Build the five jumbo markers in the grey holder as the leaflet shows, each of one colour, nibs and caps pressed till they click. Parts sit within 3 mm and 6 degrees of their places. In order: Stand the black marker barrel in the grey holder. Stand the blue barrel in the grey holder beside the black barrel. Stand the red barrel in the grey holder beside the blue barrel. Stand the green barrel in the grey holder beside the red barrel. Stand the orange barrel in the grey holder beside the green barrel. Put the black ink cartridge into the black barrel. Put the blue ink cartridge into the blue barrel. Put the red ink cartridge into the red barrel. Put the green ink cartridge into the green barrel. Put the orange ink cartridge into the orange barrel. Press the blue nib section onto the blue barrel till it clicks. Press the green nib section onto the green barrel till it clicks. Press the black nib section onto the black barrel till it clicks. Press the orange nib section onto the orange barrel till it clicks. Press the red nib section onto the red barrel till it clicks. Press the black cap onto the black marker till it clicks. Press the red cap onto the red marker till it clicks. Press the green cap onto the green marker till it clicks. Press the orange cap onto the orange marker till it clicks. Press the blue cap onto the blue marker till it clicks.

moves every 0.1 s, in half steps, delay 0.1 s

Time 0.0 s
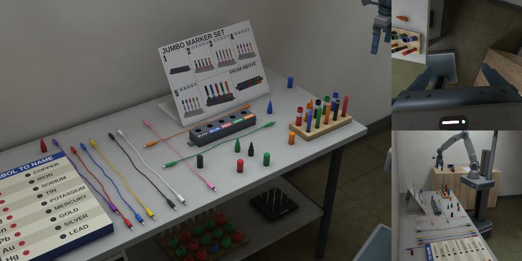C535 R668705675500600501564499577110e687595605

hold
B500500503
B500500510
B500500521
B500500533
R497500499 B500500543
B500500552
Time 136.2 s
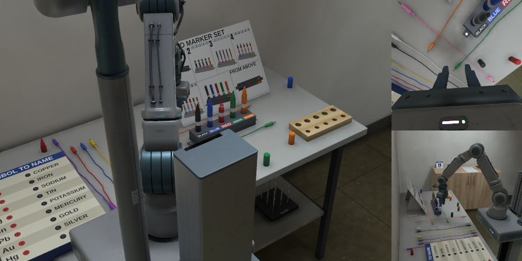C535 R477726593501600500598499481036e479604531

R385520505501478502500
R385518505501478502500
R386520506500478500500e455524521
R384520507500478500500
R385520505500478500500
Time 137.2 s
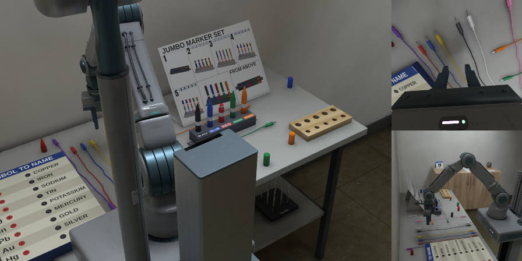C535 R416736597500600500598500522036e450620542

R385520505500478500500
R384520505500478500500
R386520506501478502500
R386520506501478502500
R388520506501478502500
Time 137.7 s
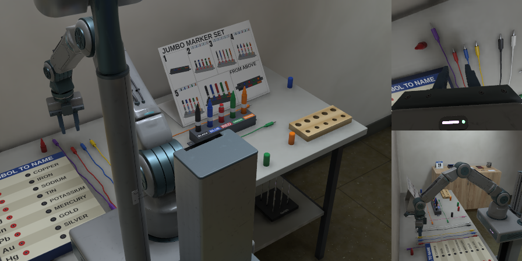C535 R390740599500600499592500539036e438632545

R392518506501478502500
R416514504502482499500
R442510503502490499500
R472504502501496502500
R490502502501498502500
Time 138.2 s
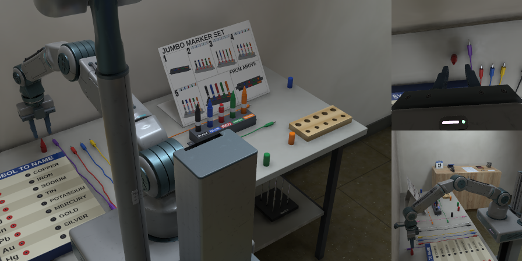C535 R366744600501600500585499553036e424649545

hold
hold
hold
R502498499
hold
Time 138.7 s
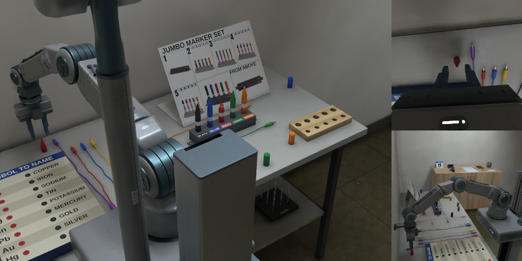C535 R365745600500600500584500554036e424650545

hold
R500526500
R501552497
R501568497
R500564500498500501500
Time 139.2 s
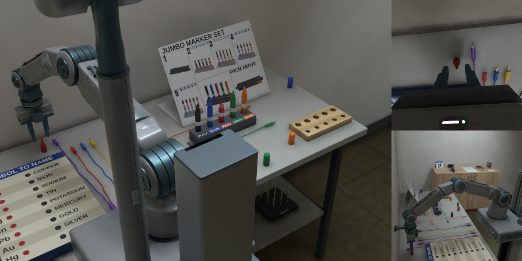C535 R365750600500600500585500553036e423652546

R500548500
R500532500
R500514500
hold
hold
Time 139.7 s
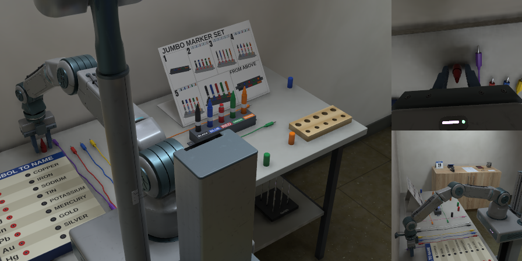C535 R365760600500600499584500554036e422659548

R502500499500500500464
hold
hold
hold
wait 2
R501468502
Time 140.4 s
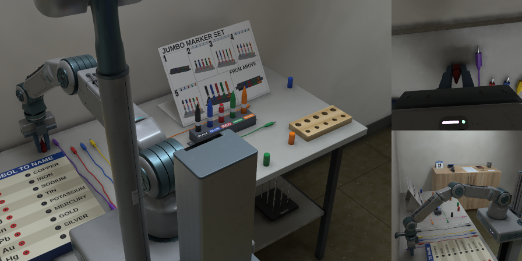C535 R365761600500600499584500554019e422659548

R508438503
R532416507
R560420510
R587436517
R604456520
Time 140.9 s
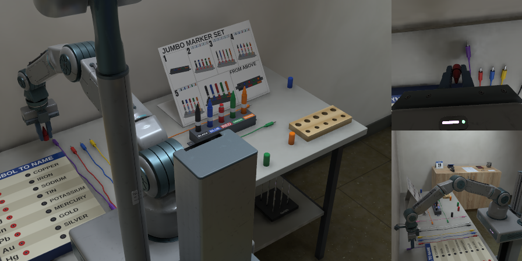C535 R371747601500600500584500554019e427647547

R611472521e572442513
R611478521
R613480520
R614480522
R612478523
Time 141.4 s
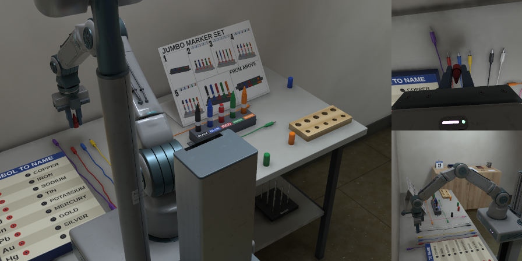C535 R398738606500600500584501553019e445631548

R612478523
R611478521
R611480521
R611480521
R612480523
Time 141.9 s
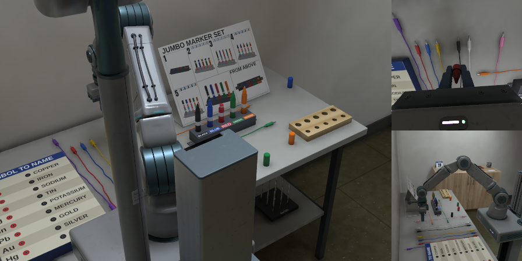C535 R427733611500600500584500554019e461623548

R614478522
R614480522
R611480521
R611480521
R612480523
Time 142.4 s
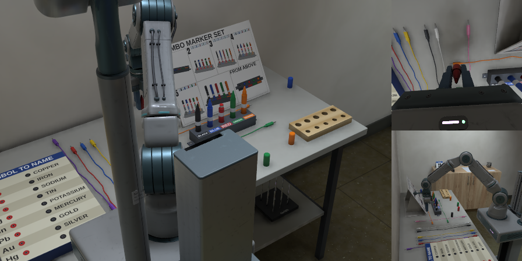C535 R456728616500600499584500554019e476618547

R612480523
R612478523e561500498
R612478523
R612480523
R609482522
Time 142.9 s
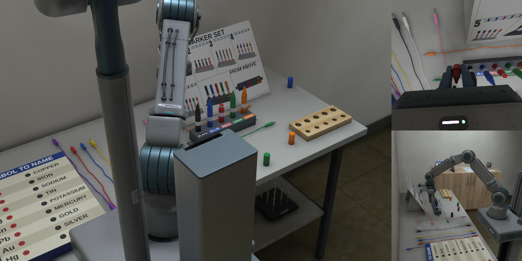C535 R484722621500600499584500554019e491618546

R609482522
R611486521
R605510522
R590534518
R556548512
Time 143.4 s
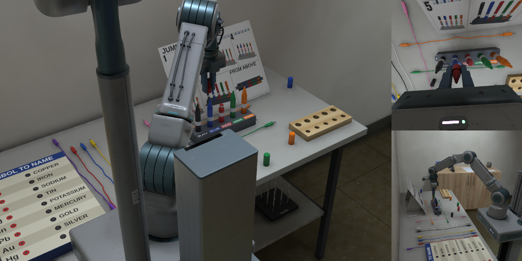C535 R512720626500600499584500553019e503623548

R525544506
R505528502
hold
hold
hold
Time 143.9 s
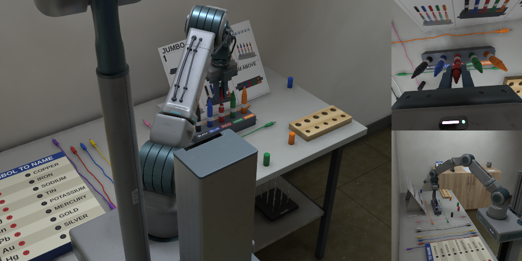C535 R520728627501600499584500554019e507628551

R500498500501500502500
hold
hold
R503506497
R506510495
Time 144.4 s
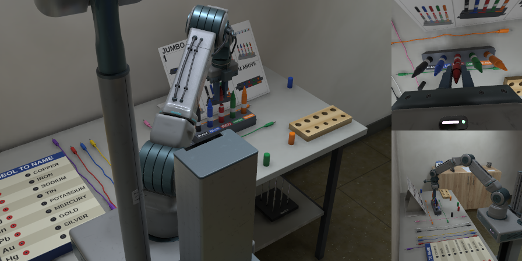C535 R520728627500600500584500554019e508628550

R507516497
R504518498
R500520500
R499518498
R500520500
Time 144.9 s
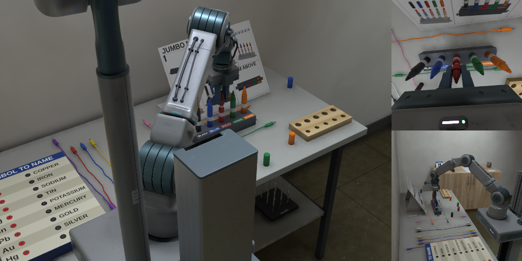C535 R521732627500600499584501554019e509630551

R500524500
R500522500
R499516498
R500512500
R498516501
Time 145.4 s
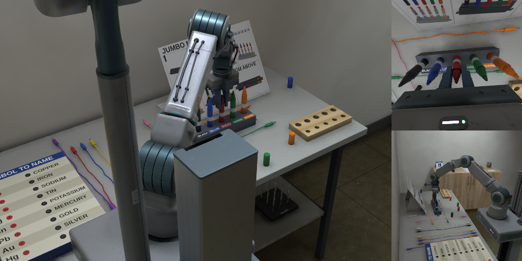C535 R521736627500600500584500554019e509632553

R498520501
R499522498
R499522498
R499520498
R499506498
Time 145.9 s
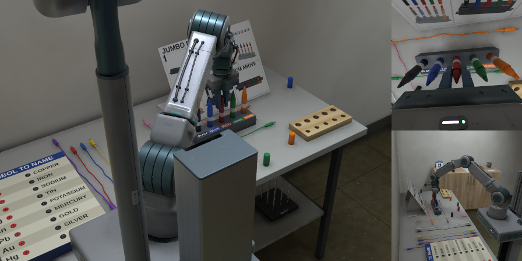C535 R521737627500600500584500554019e509632553

R499494498
R499486498
R498482501
R498486501
hold
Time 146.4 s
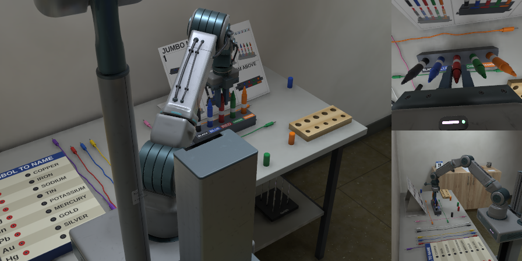C535 R521734627500600500584500553019e509631552

hold
hold
R500510500
R500518500500500500518
R500518500
hold
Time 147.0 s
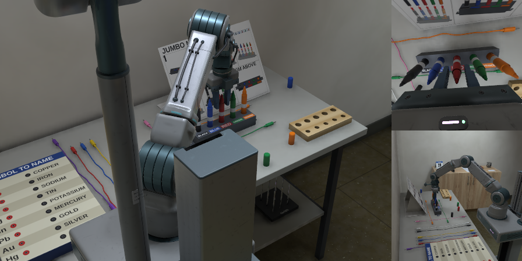C535 R521736627500600499584500554037e509632553

hold
R500494500
R500468500
R500436500
R499408498
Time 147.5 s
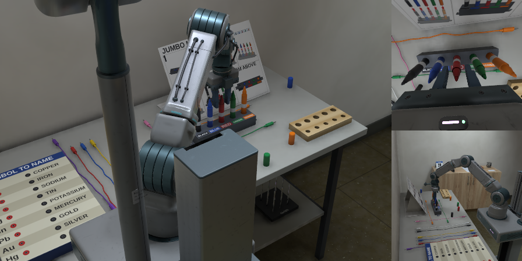C535 R521733627500600500584500554037e509631552

R497402493
R489424467
R479458439
R472504420
R470538417
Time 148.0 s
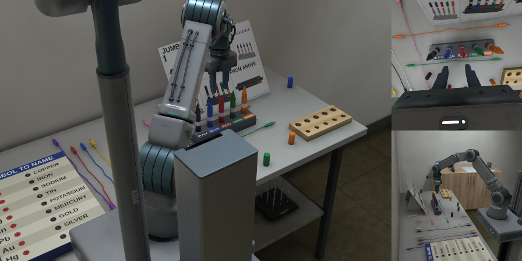C535 R518715619500600500584500554037e506618543

R471558414e496472469
R470560417e497478475
R470560417
R468562418
R470560417
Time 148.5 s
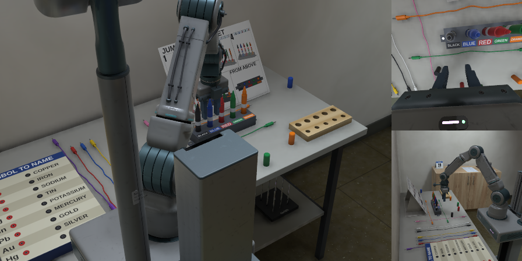C535 R510730598500600500584500554037e504610535

R472560416
R471558419
R473554427
R479542441
R486528460
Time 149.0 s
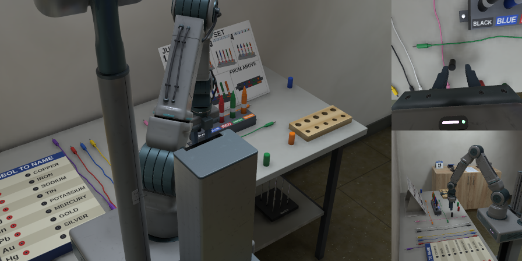C535 R503745578500600500584500554037e501609535

R493514479
hold
hold
hold
R502530504
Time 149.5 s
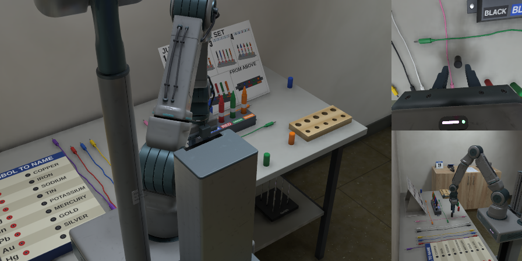C535 R501747574500600500584500554037e500610535

R504556505
R503562503
R501540502
R500520500
hold
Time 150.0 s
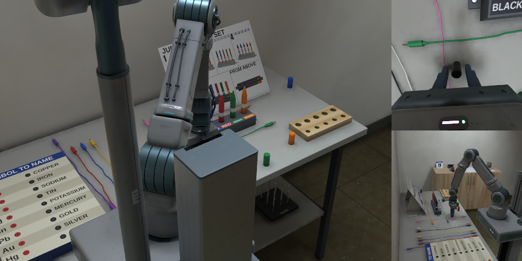C535 R502758575500600499584501554037e501617543

hold
R500498500502500499463
hold
hold
R500500500
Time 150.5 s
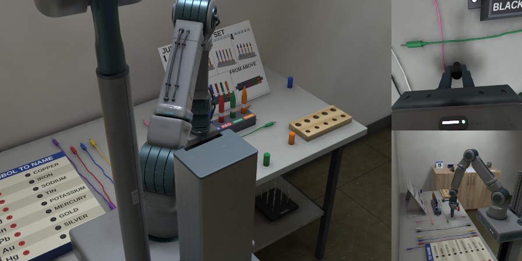C535 R502758575500600500584500554020e500617544

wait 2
R499476503
R499448507
R498424521
R497418537
R496420557
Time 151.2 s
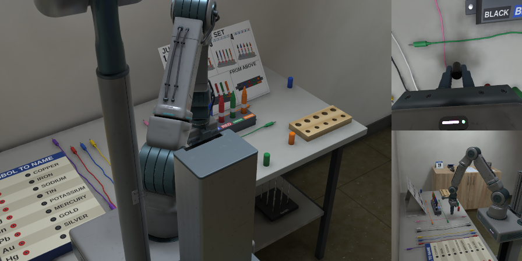C535 R502750577500600501584499554020e500612538

R497426570
R496432577
R496436577
R494436578
R494436578
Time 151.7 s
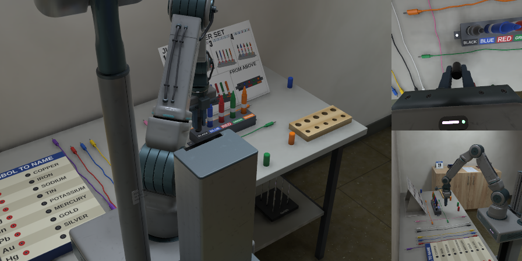C535 R501731594500600500584500554020e498608533

R496438577
R497446570
R498472552500500500500
R497500532
R500512515
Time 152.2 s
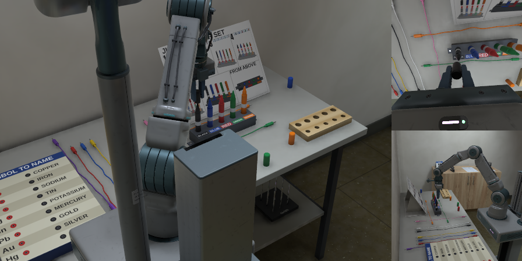C535 R500717611500600500584500554020e497610537

hold
R500500500
hold
hold
hold
R500510500
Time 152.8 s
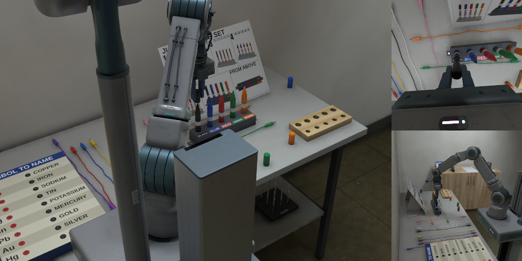C535 R500718613500600500584500553020e497612539

R500522500
R500532500
R502534499
R500534500
R500532500
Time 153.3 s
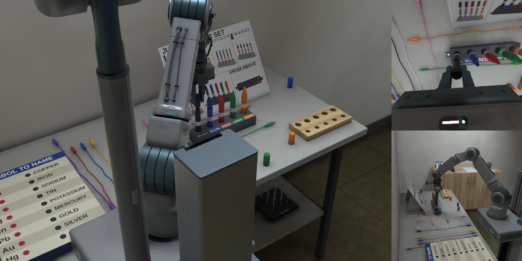C535 R500724613500600500585500553020e498614541

R500528500
R499524498
R499520498
R499526498
hold
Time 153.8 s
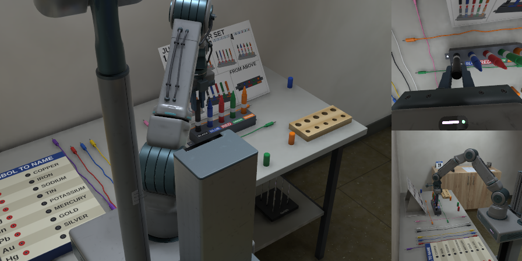C535 R500729613500600501584500553020e498616543

R500522500
R500510500
R500496500
R500488500
R500484500
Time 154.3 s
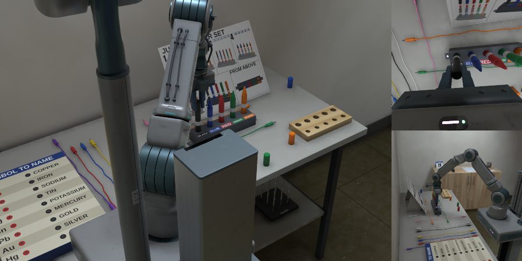C535 R500729613500600500584500553020e498616543

R499488498
hold
hold
hold
R500508500
R500516500500500500517
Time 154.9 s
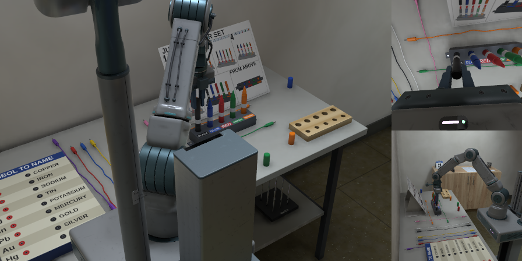C535 R500727613500600500584500554020e498615542

R500516500
hold
hold
R500494500
R500464500
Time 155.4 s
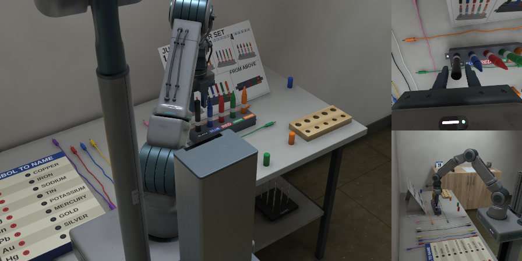C535 R500729613500600500584500554037e498616543

R501430497e504472470
R509410487
R523418469
R540466448
R552522432
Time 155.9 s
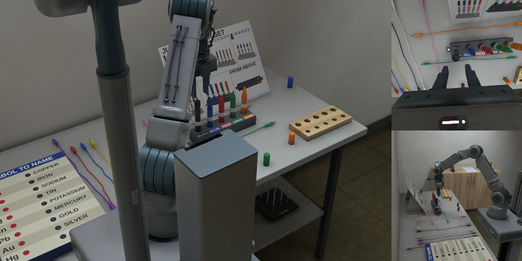C535 R503712609500600500584500554037e498609535

R558560425
R558568425
R555568424
R556570426
R555570428
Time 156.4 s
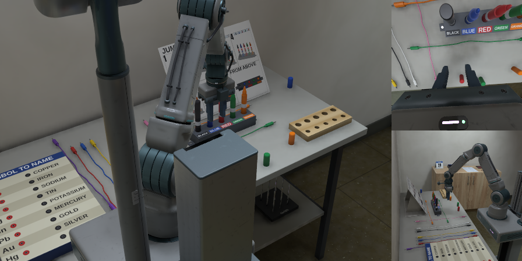C535 R517727590500600500584500554037e504606529

R555570428
R553566429
R550564431
R539550447
R527534463
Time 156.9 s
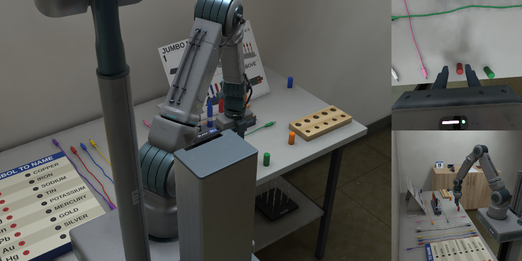C535 R530744572500600500584500554037e514610529

R513518481
R506506493
hold
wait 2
R506500499
R512506497
